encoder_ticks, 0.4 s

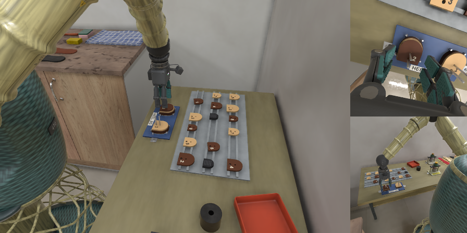R joints 132 -7 54 107 -49 -49 100, 543 234 64, 1 -1 -100, -28 -96 0, 62. Torso joints 528. Base. Camera 535 -573 591, 5 79 -61, 99 -10 -4
3548,1974,2667,3261,1486,1494,3182,62,528,0,0,2048

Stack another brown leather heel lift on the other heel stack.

3578,2039,2674,3296,1491,1465,3160,62,527,0,0,2048
